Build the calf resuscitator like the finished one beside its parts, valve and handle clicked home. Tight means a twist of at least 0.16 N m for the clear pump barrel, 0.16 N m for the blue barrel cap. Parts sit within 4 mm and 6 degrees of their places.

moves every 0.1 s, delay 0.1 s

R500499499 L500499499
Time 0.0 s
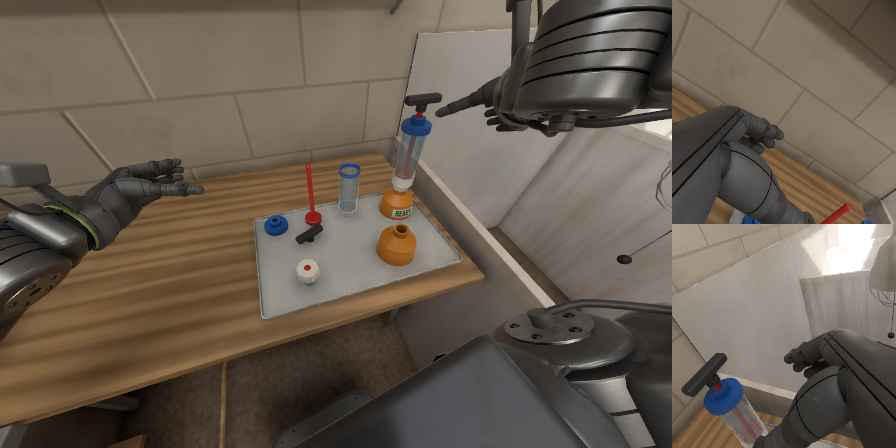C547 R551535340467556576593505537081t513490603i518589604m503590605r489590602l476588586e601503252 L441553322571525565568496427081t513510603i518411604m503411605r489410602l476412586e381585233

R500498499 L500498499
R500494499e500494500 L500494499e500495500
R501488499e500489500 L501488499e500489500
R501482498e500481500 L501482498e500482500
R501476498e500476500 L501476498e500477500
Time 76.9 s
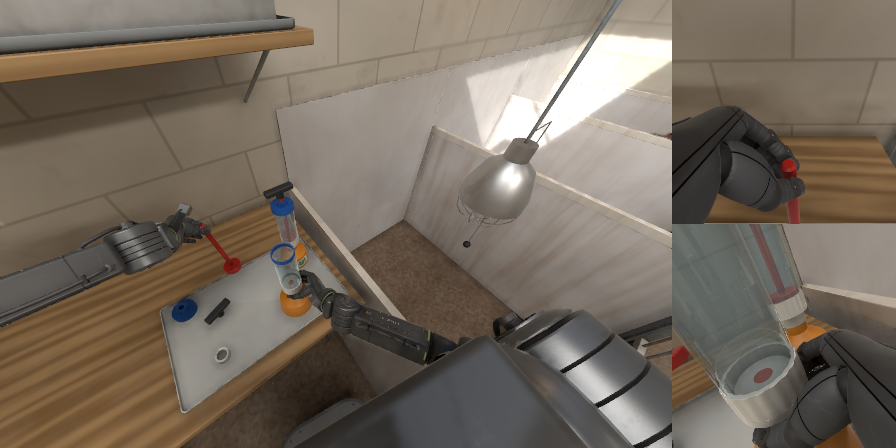C547 R467659331411544508508499600047t513510604i517569605m504569605r490570602l477571591e569627271 L418605344535578552582501443006t513471604i518452605m504451606r490458602l476456592e381559246

L538437514499508500500e514467521
L538437514499508500500e517467522
L539436514499508501500e519468522
Rt500501500 L541438511499508501500e521468521
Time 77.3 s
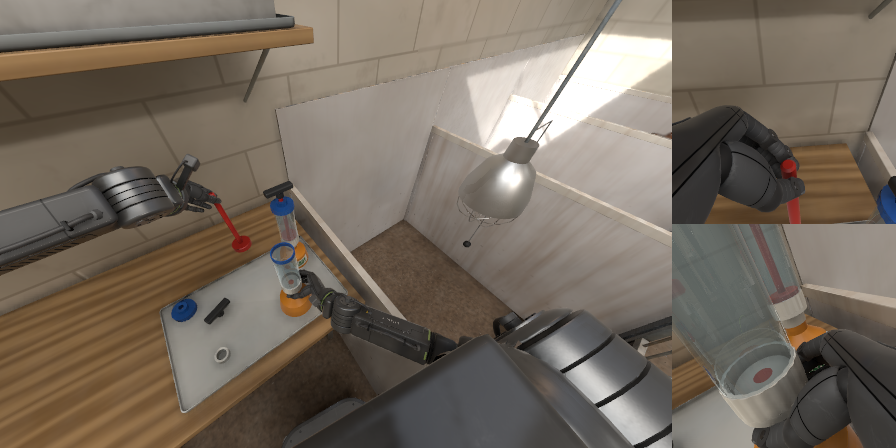C547 R467659331411544508508499600047t513510604i517569605m504569605r490570602l477571591e569627271 L431584349539579547577500436006t513471604i518452605m503451605r490458602l476456592e385547253

L545444502499509501500e521469518
L550453489500510501500e518474513
L552471473500510501500e512480506
L551488460500509502500e507486502
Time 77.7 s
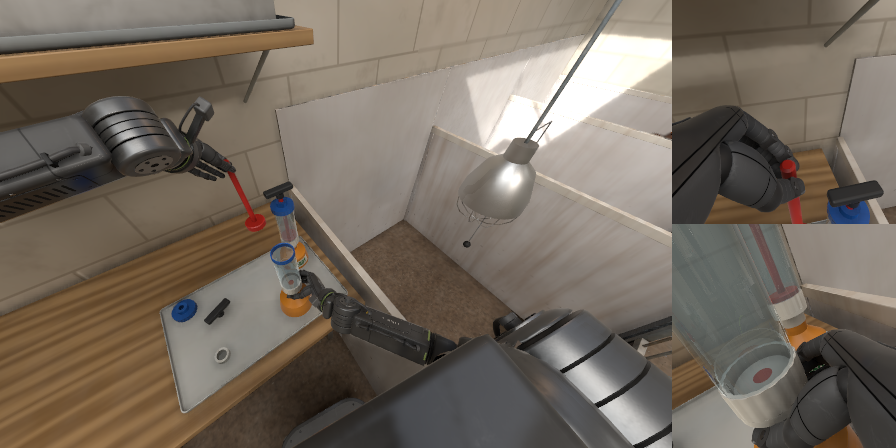C547 R467659331411544508508499600047t513509604i517569605m504569605r490570602l477571591e569627270 L445565350543580542570500429006t513471604i518453605m503451605r490458602l476456592e392537259

L546501453500508502500e504483497
L539508454500507502500e503483496
L530510462500506501500e503485496
Rt500501500 L521509472e503488497
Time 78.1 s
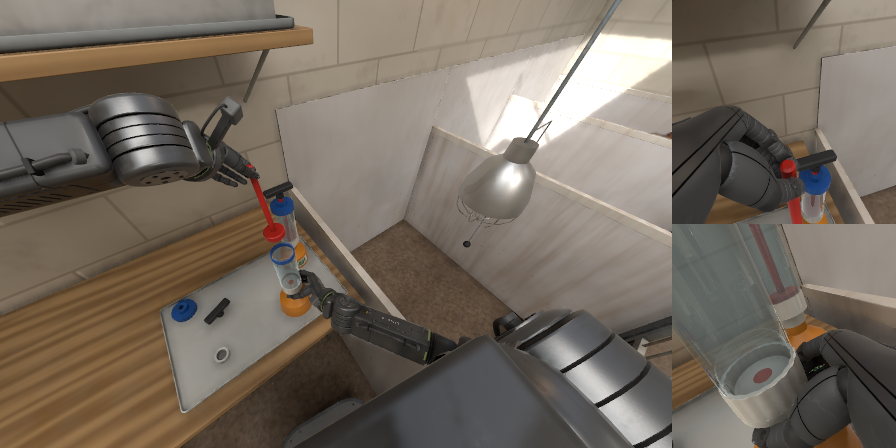C547 R466659331411544508508499600047t513510604i517569605m504569605r490570602l477571591e569627271 L462564335545581538562503422006t513471604i518453605m503452605r490458602l476456592e394530259

L512505484e502492498
Lt500492498i500505499
Lt500494498i500504499
hold
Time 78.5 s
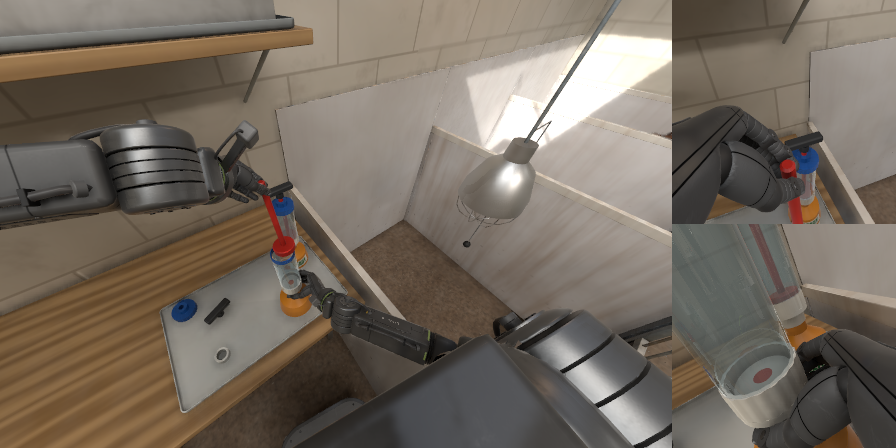C547 R466659331411544508508499600047t513509604i517569605m504569605r490570602l477571591e569627271 L466565330545581537561503420006t513471604i518452606m503452605r490458602l476456592e395528258

hold
hold
hold
hold
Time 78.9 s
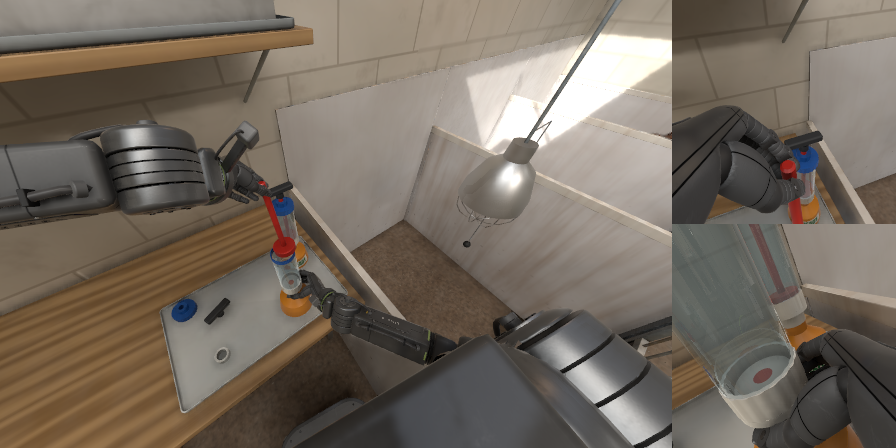C547 R467659331411544508508499600047t513509604i517569605m504569605r490570602l477571591e569627271 L467565330546581537560502420007t513472604i518453606m503452605r490458602l476456592e395528258

L500500498
hold
hold
hold
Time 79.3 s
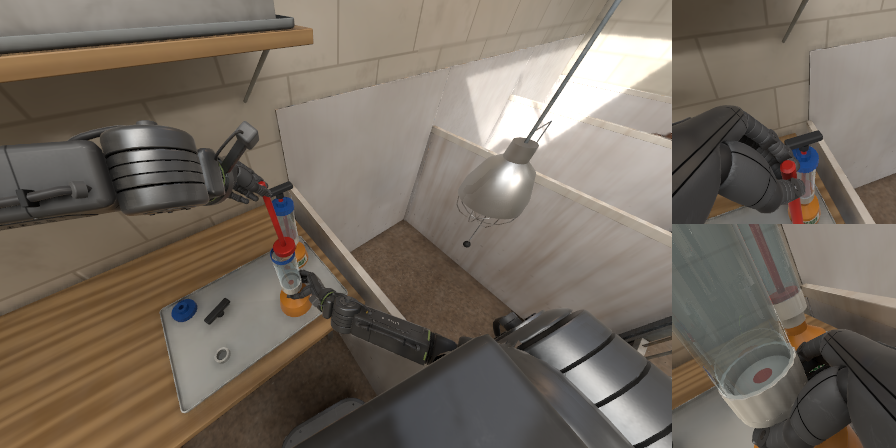C547 R466659331411544508508499600047t513509604i517569605m504569605r490570602l477571591e569627271 L466566330546581537561502420007t513472604i518453606m503452605r490458602l476456592e395528258

hold
Rt499501500 L498501498
L496502498
L495503498
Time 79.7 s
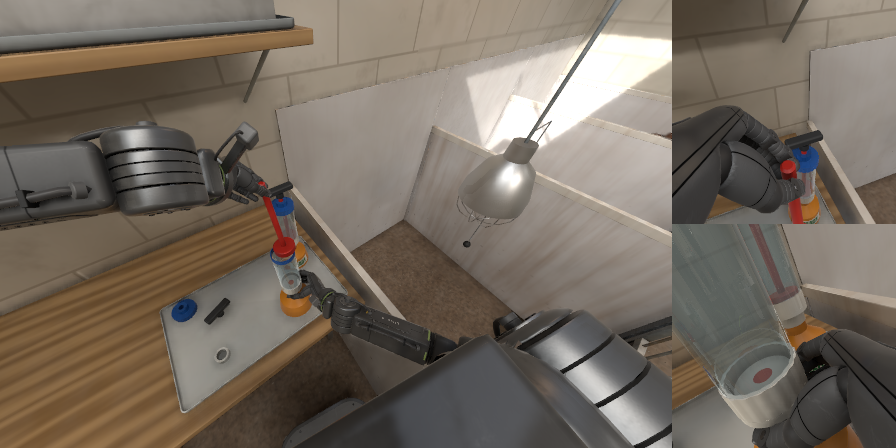C547 R466659331411544508508499600047t513509604i517569605m504569605r490570602l477571591e569627271 L466566330546581537561502420007t513472604i518453606m503452605r490458602l476456592e394528258

Rt500501500 L495504498
L496505498
L497505498
L499506498
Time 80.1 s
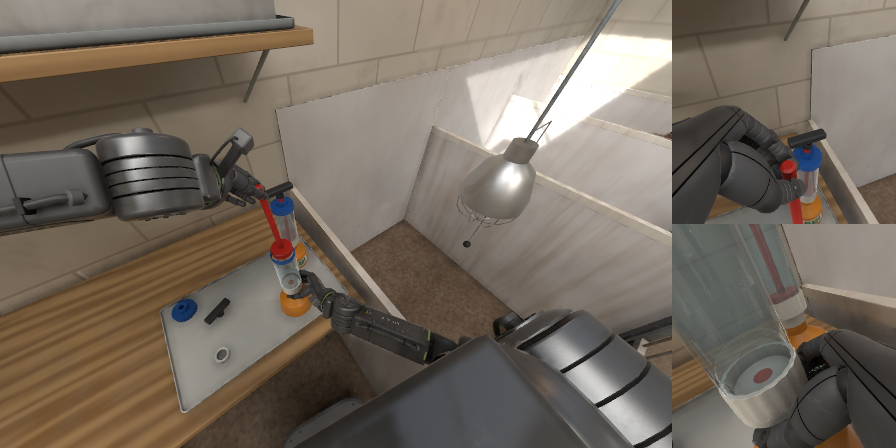C547 R467659331411544508508499600047t512509604i517569605m504569605r490570602l477571591e569627271 L465567329546581537560502420007t513472604i518453606m503452605r490458602l476456592e393529257

L500506498
L501507499
L501506499
L501507499
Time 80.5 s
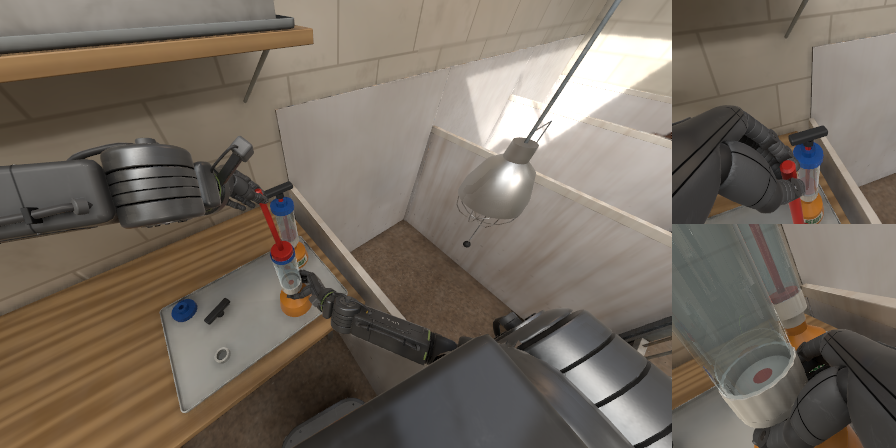C547 R467659331411544508508499600047t512509604i517569605m504569605r490570602l477571591e569627271 L464569329546581537561502420007t513472604i518453606m503452605r490458602l476456592e393530257

L500506499
Rt501501500
hold
L501500498
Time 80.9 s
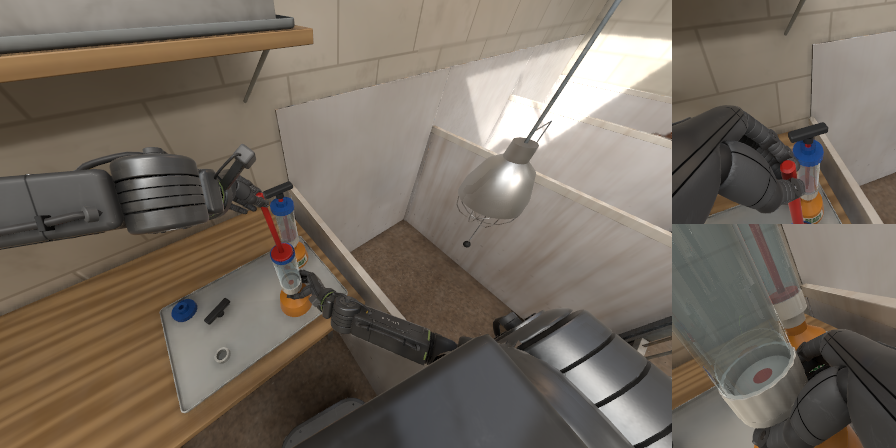C547 R467659331411544508508499600047t512509604i517569605m504569605r490570602l477571591e569627271 L464572329546581537561502420007t513472604i518453606m503452605r490458602l476456592e392532258

hold
hold
L502509499500501501500
L504518500499501502500e504505507
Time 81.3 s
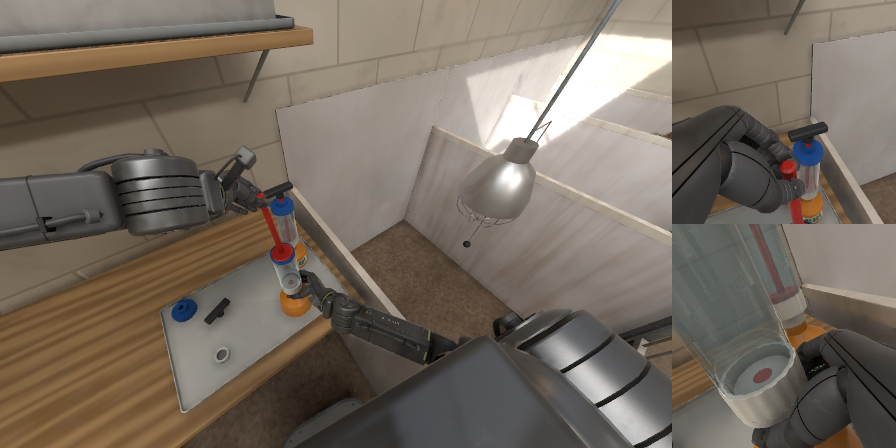C547 R467659331411544508508499600047t513509604i517569605m504569605r490570602l477571591e569627271 L464572329545581537560503420007t513472604i518453606m503452605r490458602l476456592e393532258

L505528501499500503500
L505533501499500503500
L504538501
L503541500499500502500e504521512
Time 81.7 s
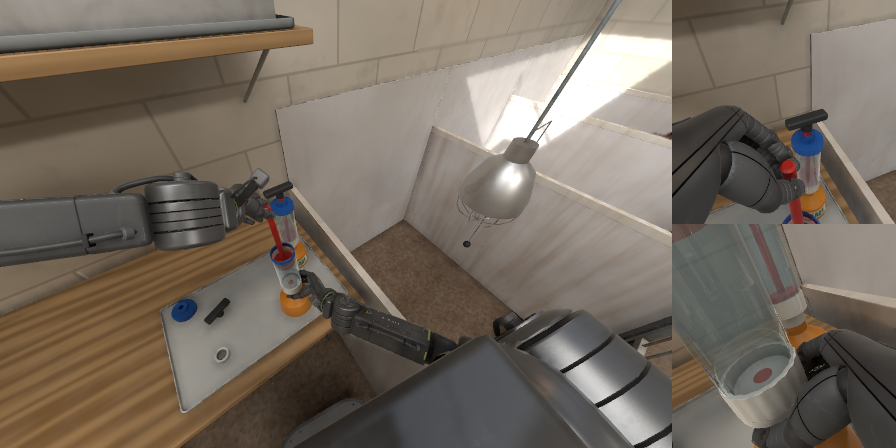C547 R466659331411544508508499600047t513509604i517569605m504569605r490570602l477571591e569627271 L466583330543583536560503420007t513472604i518453606m503452605r490458602l476456592e394536262

Rt500502500 L502544499e503524511
L501544498e504524510
L501541498
L500535498
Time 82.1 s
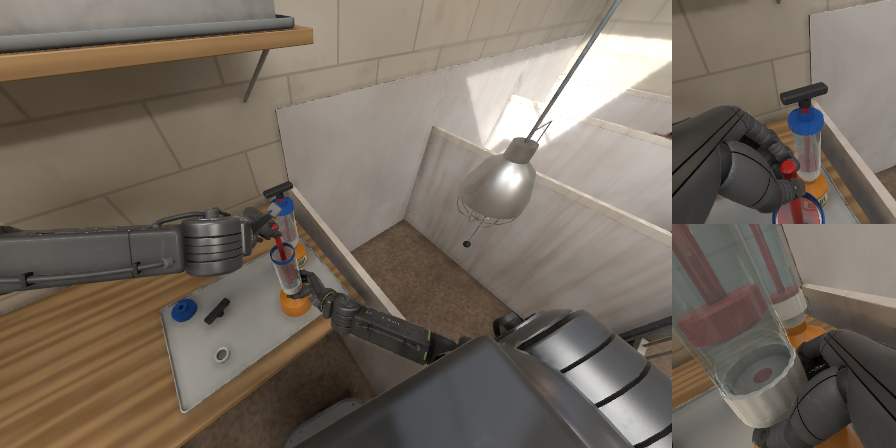C547 R467659331411544508508499600047t513510604i517569605m504569605r490570602l477571591e569627271 L466596330542584535560503420007t513472604i518453606m503452605r490458602l476456592e395542264

L500526499
L500517499
L500509499
Rt500501500
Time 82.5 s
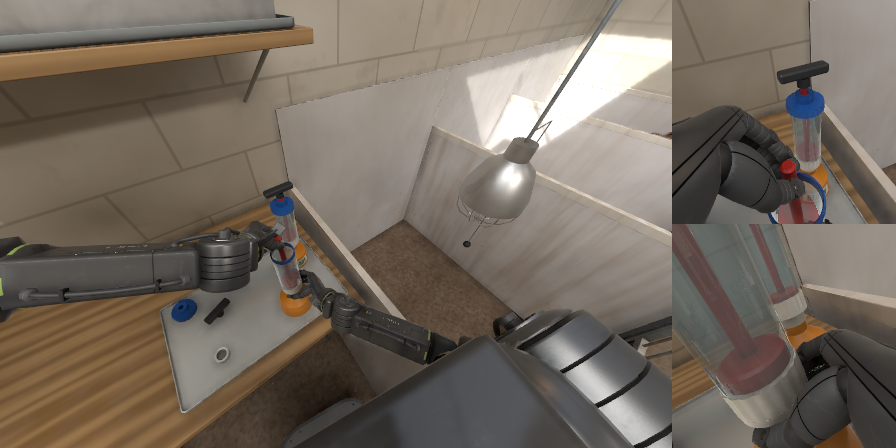C547 R467659331411544508508499600047t513510604i517569605m504569605r490570602l477571591e569627271 L466605330542584535560503420007t513472604i518453606m503452605r490458602l476456592e395549266

hold
hold
L501500499500501500500t500497499i500502499m500502499
L500500499500502500500t499500500i500501500m500501500
L500500499500503500500t500501500i500499500m500499500r500499500l500499500
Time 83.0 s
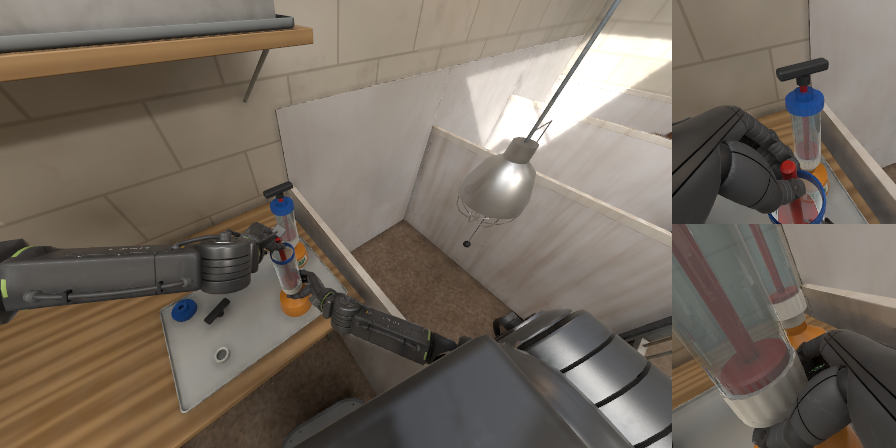C547 R466659331411544508508499600047t513510604i517569605m504569605r490570602l477571591e569627271 L466605330542584535559503419008t513473605i518453605m503452605r490458602l476456592e395550266

L499498498500503500500t500501500i500498500m500498500r500498500l500498500
L496490495t500502500i500497500m500497500r500497500l500497500
L491481491501499500500t500503500i500497500m500497500r500496500l500496500e493486490
L486474488500497500500t500507500i500490500m500491500r500489500l500489500
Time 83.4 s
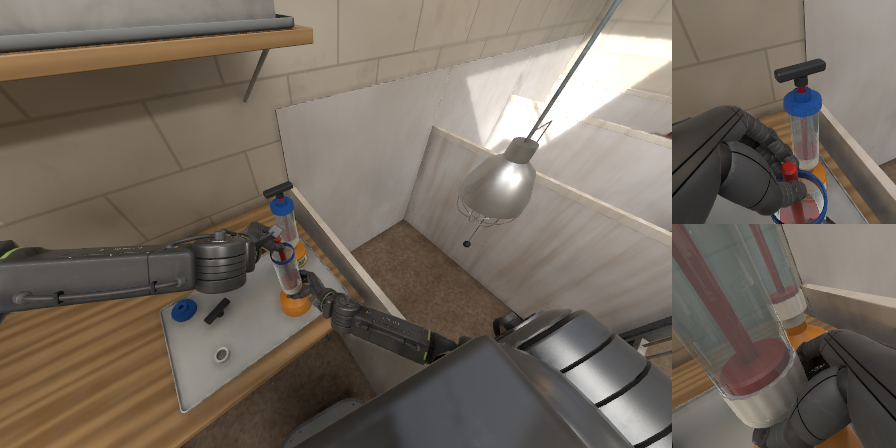C547 R466659331411544508508499600047t513509605i517569605m504569605r490570602l477571591e569627271 L465603329543584534558504418013t513475605i518450606m503449605r490455602l476453592e393548264

L481475486499495500500t500512500i500486500m500487500r500480500l500484500
L470494488496491501500t500516500i500483500m500484500r500478500l499482500
L459517491493486503500t500517500i499483500m500483500r500484501l501481499e487503485
L450537494490482504500t499518500i499483500m500483500r500481500l501481497e490511489
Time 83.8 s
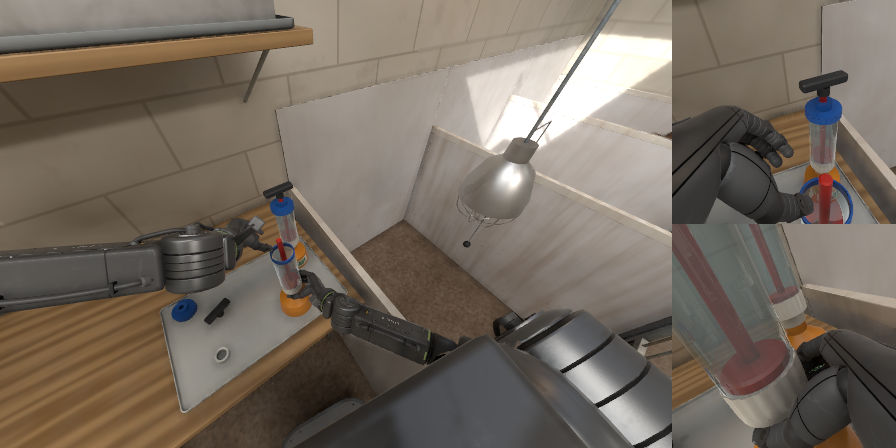C547 R466659331411544508508499600047t513510605i517569605m504569605r490570602l477571591e569627271 L458598326540585535563502422043t513489605i518434606m503434606r489434602l476435592e390544260

L445547496489480504500t500517499i499486500m500482500r500482500l500483495e490516490
L443551497488479504500t500513498i500487498m500485499r500484499l500487494e493519493
L442553496488478505500i500491498r500490499e494519495
L442553496488478505500
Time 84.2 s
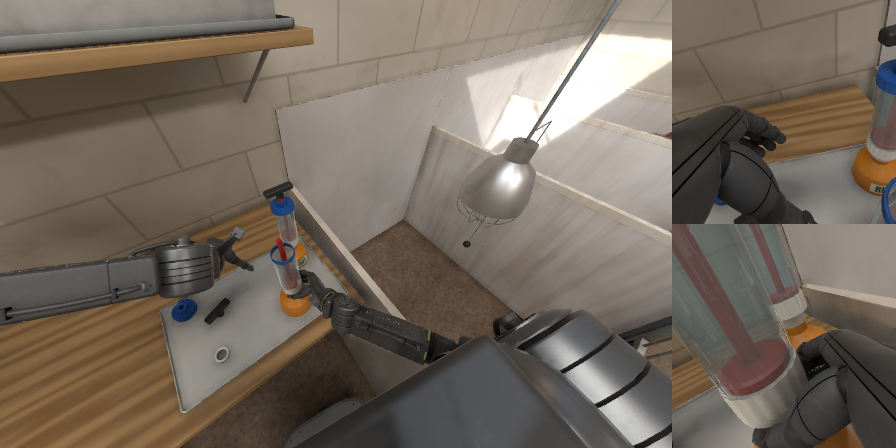C547 R467659331411544508508499600047t513509605i517569605m504569605r490570602l477571591e569627271 L439614325529590532579496439081t513508604i517414605m503413605r489413602l476414587e387549256

L442553496488478505500l500499500
L442553496488478505500
L442553497488478505500e504522505
L442553497488478505500
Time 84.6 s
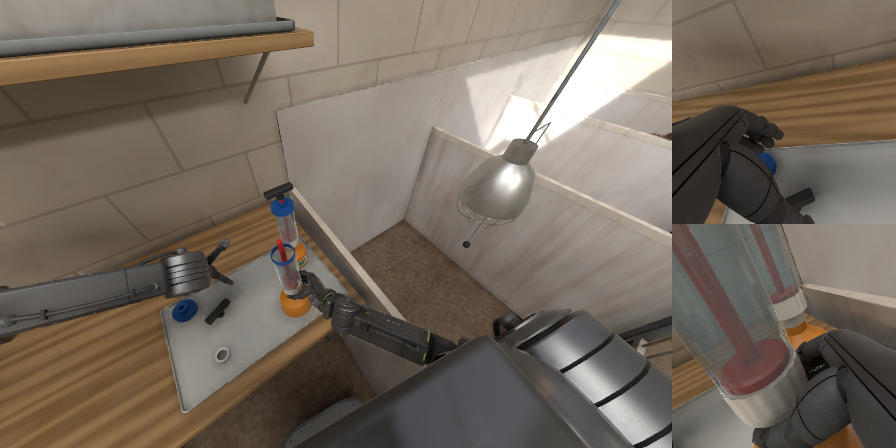C547 R467660331411544508508499600047t513510605i517569605m504569605r490570602l477571591e569627270 L419633324517595524592493461081t513510603i517411604m503411605r489410602l476412586e386557255

L443553497488479505500
L442552497488479505500
L442552497488479505500e516530515
L445550497489479505500
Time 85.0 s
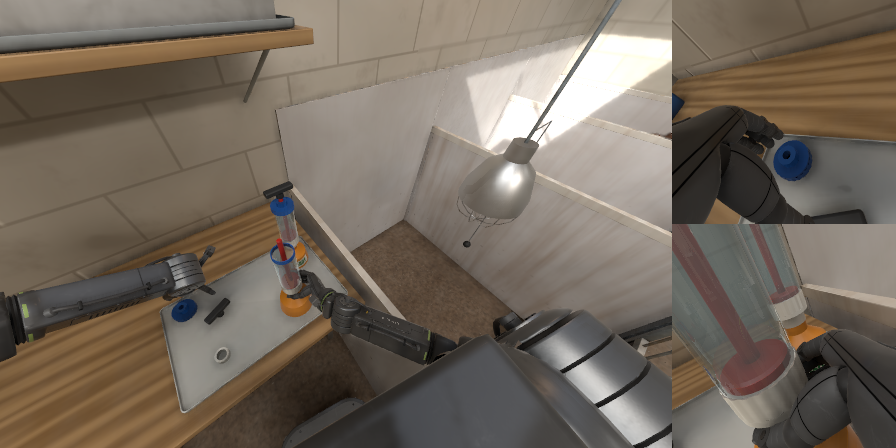C547 R467659331411544508508499600047t513510604i517569605m504569605r490570602l477571591e569627271 L399650323508599513599494486081t513510603i517411604m503410605r489410602l476412586e388565257

Rt500501500 L449546498490480505500
L459537498492484504500
L470528499494488503500
L483516499
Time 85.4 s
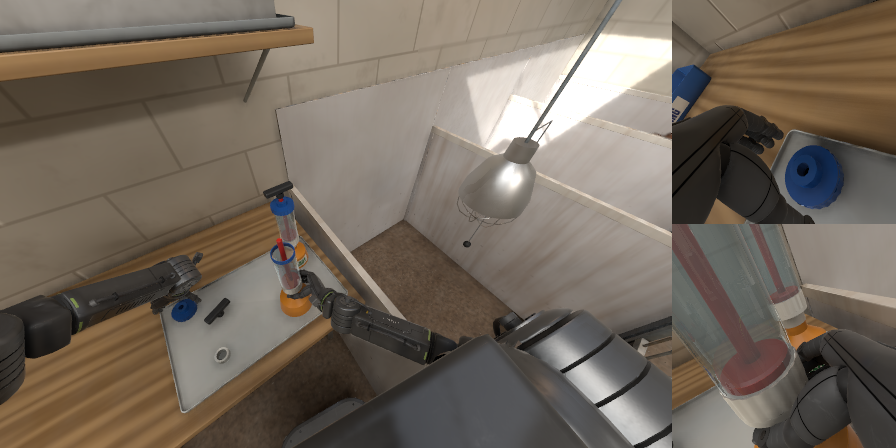C547 R467659331411544508508499600047t512510604i517569605m504569605r490570602l477571591e570627271 L382665322501600502600499508081t513510603i517411604m503410605r489410602l476412586e394575261

hold
hold
hold
hold
hold
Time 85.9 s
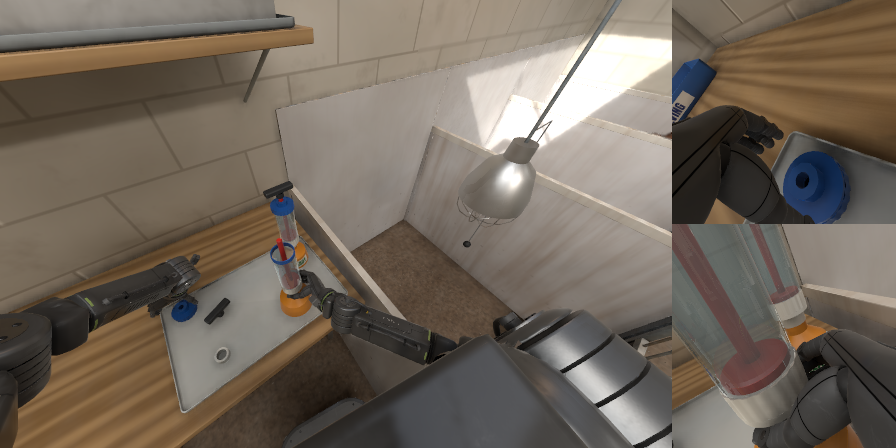C547 R467659331411544508508499600047t512510604i517569605m504569605r490570602l477571591e570627271 L379668322500600501599500512081t513510603i517411604m503410605r489410602l476412586e397579263

hold
L500499500
hold
hold
hold
hold
L501499499
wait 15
R500500500500499500500t501499500i500502500m499502500r500502500l500502500 L501505499499500500500t500498501i500502501m500503501r500503500l500501501
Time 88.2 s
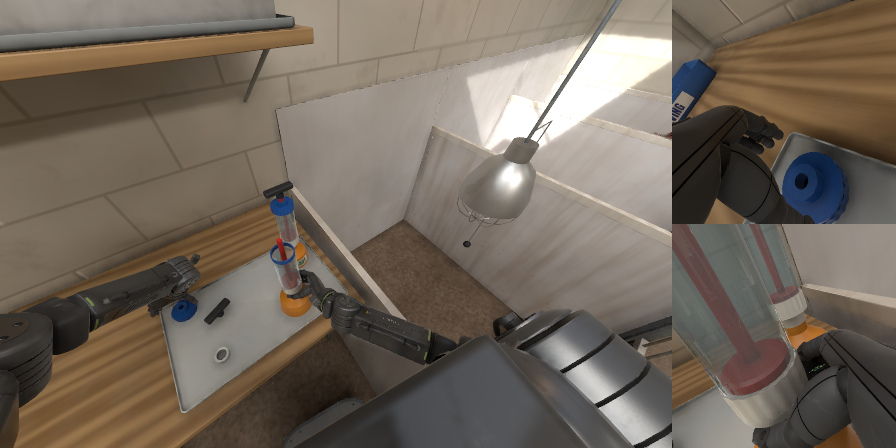C547 R467659331411544508508499600047t512510604i517569605m504569605r490570602l477571591e570627271 L379668322500600501599500512081t513510603i517411604m503410605r489410602l476412586e398579263

R500500500500498500500t501498500l500501500 L501512499m500502501
R501500500500497500500t501497500m500502500l500501500 L501517499
R501499500500497500500l500501500 L501518499
R501499499t500499500 L500518499
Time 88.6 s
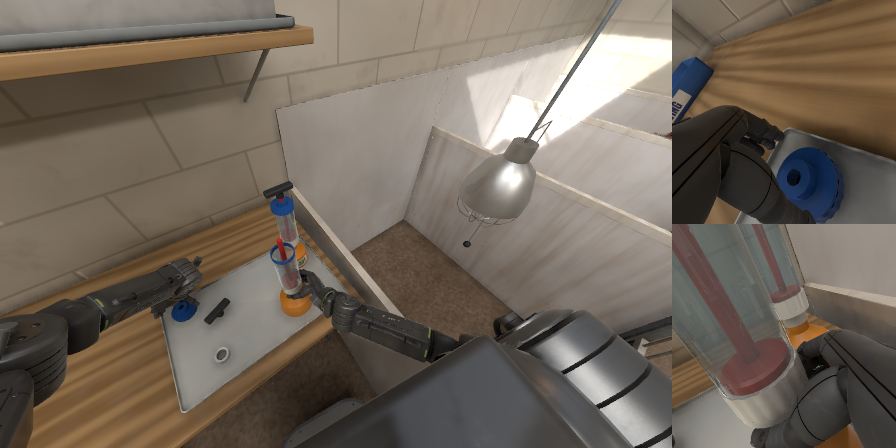C547 R467659331410544506506499600051t513507604i517571605m503571605r490571602l477573591e570626272 L379672322500600500599500512081t513508604i517413605m503412606r489413602l477414587e400582264

L501516499
Rt499500500 L501510498
L501505498
hold
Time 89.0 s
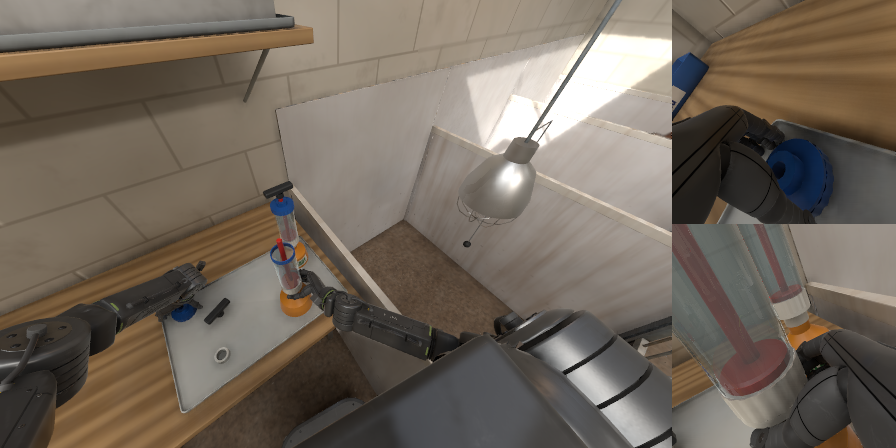C547 R467659331410544505504499600052t513507604i517571605m504571605r490571602l477574591e571626273 L379677322500600500599500512081t513508604i517413605m503412606r489413602l477414587e403586264

hold
hold
Rt500503500i500497500m500497500r500497500l500496500 Lt500496501i500502501m500502500r500503500l500502501
Rt500505500i500495500m500495500r500495500l500494500 Lt500494501i500505501m500504500r500506500l500504502
Rt500505500i500495500m500495500l500494500 Lt500494500i500504500l500504502
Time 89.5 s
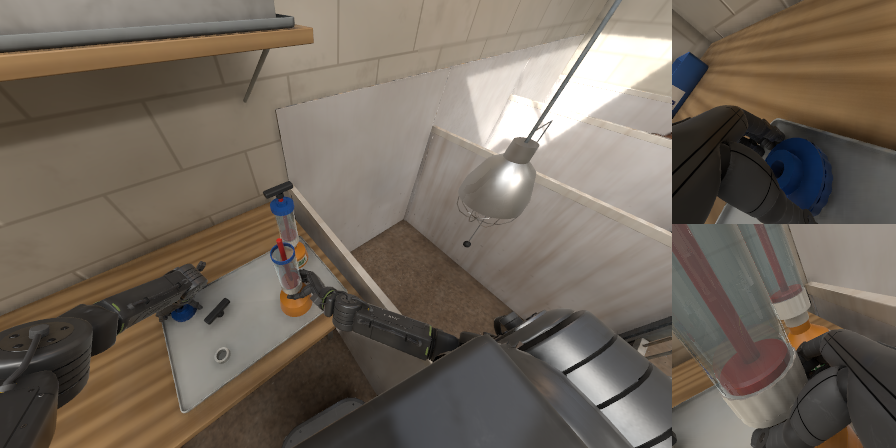C547 R467659331410544505504499600049t513508604i517569605m504570605r490570602l477571592e571626273 L379678322500600500599500512080t513506605i517414605m503414606r489415602l477416588e403587264

Rt500505500i500495500m500495500r500495500l500494500 Li500504500m500504500r500506500l500505502
Rt500499500i500495500m500495500r500495500l500494500 Lt500497500i500503500m500504500r500506500l500505502
Ri500495500m500495500r500495500l500494500 Lt500495500i500504500m500504500r500506500l500505502
Rt500499500i500495500m500495500r500494500l500495500 Li500504500m500504500r500506500l500505501
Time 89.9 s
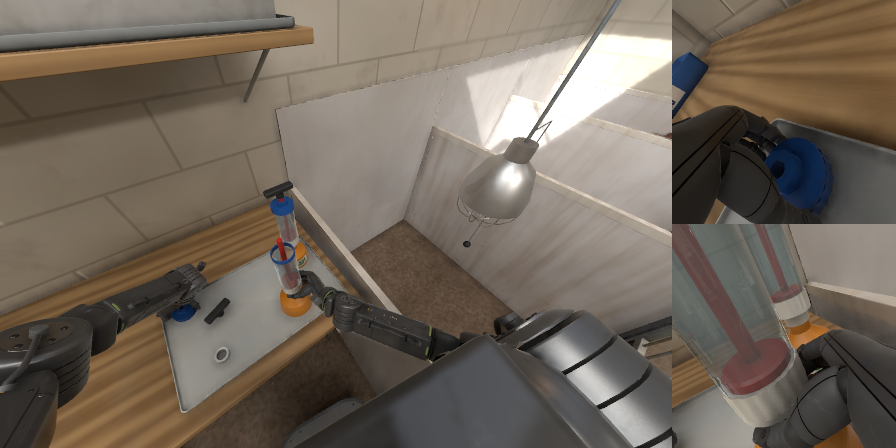C547 R467659331410544505504499600041t512510605i517563605m504563605r490563602l477563591e571626273 L379678322500600500599500512068t513500605i517420606m503419606r489423602l477424591e403587265

Ri501496500m500495500r500494500l500495500 Lt500501500i500499500m500504500r500505500l500504500
Ri501501500m500495500r500494500l500495500 Lm500504500r500505500l500503500
Ri500502500m500495500r500500499l500501500 Lt500491501i500504501m500501500r500499500l500495499
Rm500495500 Lt501474499i500512501m500503500
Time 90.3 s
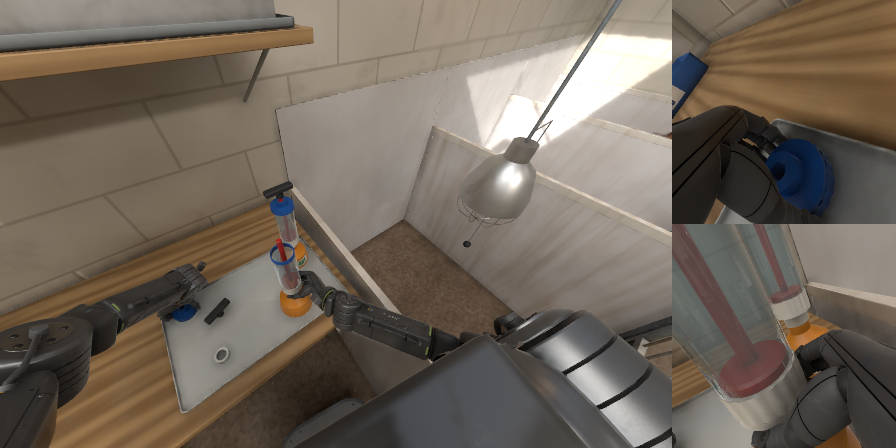C547 R467659331410544505504498600039t512507605i518561605m504557606r490559603l477558592e571626273 L379678322500600500599500512066t513500605i517421606m503422606r489428602l477428592e403587264

Rt501509499i500496499m500498499r500498499l499500500 Lt502462494i500519499m500507499
Rt501520497i500490498m500496498r500498500l500499500 Lt502462493i500521499m501510499r500499500
Rl500499500 Lt502465493i499523499m501512499r500501500
Rt501521497i500493499m500494498r500497499l500499500 L501497499m501513499r500507500l500501500
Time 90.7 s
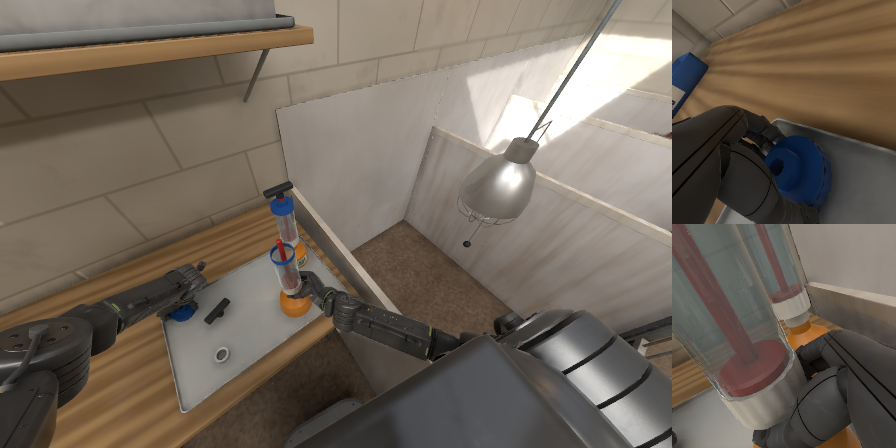C547 R467659331410544505504498600035t513510604i518558604m503557606r490559602l477559592e571626273 L379678322500600500599500512062t513495605i518420605m503420605r489425602l477424591e403587265

Rt502524495i500491498m500493497r500496499 L501488499
Rt502528494i500489498m500492497l500498500 L503476500r501504500e489481500
Rt502531492i499487496m500491496r500495499 L512462500500502500500r501500500e482469498
Rt503534491i499486496m501490496 L523451501500505500500e480462498
